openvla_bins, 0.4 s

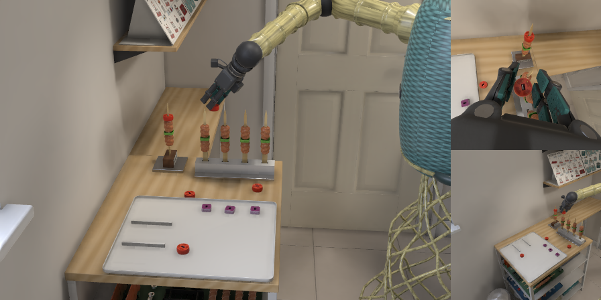R -46 -173 2111, -52 57 63, 53 -36 77, 37. Base. Camera 1049, 0 -90 -43

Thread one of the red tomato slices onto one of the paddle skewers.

180 121 140 129 115 123 62 128 128 128
